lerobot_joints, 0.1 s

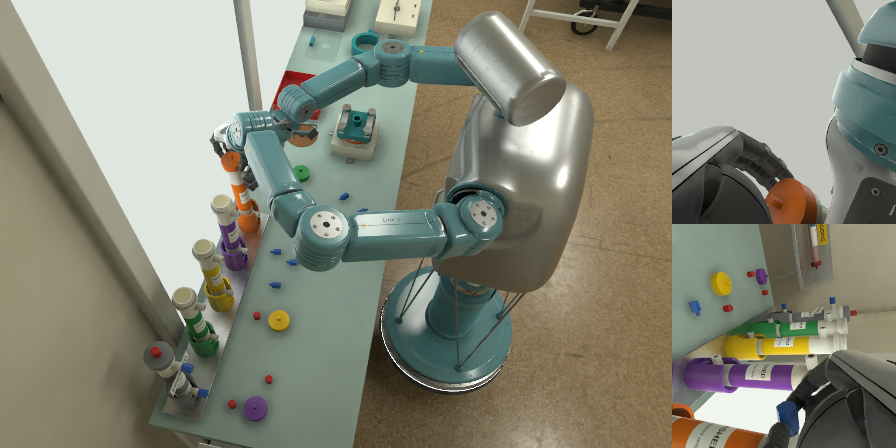R joints 95 -7 -83 56 83 -42 -54, 609 187 227, 60 14 -79, -22 97 1, 1, tips 21 36 102, 19 59 106, 6 45 63. L joints 114 40 -97 85 84 -59 27, 634 185 282, 1 0 -100, -93 36 -1, 43, tips 11 -22 123, 22 -79 126, 4 -82 126. Torso joints 259. Base. Camera 136 873 1254, 18 -52 -83, -93 -37 3
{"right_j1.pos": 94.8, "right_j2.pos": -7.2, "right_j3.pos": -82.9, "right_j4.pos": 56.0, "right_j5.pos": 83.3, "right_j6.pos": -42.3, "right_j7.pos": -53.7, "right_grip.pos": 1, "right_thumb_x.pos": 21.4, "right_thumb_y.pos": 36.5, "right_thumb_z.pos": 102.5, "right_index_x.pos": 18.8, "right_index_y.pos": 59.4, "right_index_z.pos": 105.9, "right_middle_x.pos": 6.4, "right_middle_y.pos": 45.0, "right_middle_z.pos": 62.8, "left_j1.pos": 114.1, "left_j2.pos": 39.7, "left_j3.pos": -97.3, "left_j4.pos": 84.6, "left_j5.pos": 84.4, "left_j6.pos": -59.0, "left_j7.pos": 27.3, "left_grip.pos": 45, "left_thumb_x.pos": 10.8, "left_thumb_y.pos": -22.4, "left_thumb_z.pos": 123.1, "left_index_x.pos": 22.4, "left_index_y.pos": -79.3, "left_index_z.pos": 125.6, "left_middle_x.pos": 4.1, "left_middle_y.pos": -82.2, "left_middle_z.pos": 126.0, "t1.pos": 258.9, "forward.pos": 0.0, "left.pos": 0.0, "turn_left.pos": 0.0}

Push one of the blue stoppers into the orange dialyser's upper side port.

{"right_j1.pos": 94.8, "right_j2.pos": -8.6, "right_j3.pos": -82.5, "right_j4.pos": 51.3, "right_j5.pos": 85.7, "right_j6.pos": -42.1, "right_j7.pos": -57.8, "right_grip.pos": 0, "right_thumb_x.pos": 21.2, "right_thumb_y.pos": 56.3, "right_thumb_z.pos": 91.6, "right_index_x.pos": 23.3, "right_index_y.pos": 37.3, "right_index_z.pos": 91.9, "right_middle_x.pos": 6.4, "right_middle_y.pos": 45.0, "right_middle_z.pos": 62.8, "left_j1.pos": 114.2, "left_j2.pos": 39.9, "left_j3.pos": -97.3, "left_j4.pos": 85.4, "left_j5.pos": 84.7, "left_j6.pos": -59.4, "left_j7.pos": 27.7, "left_grip.pos": 30, "left_thumb_x.pos": 18.1, "left_thumb_y.pos": -52.7, "left_thumb_z.pos": 112.6, "left_index_x.pos": 20.8, "left_index_y.pos": -51.2, "left_index_z.pos": 118.6, "left_middle_x.pos": 4.7, "left_middle_y.pos": -62.4, "left_middle_z.pos": 121.0, "t1.pos": 258.8, "forward.pos": -0.1, "left.pos": 0.2, "turn_left.pos": 0.0}
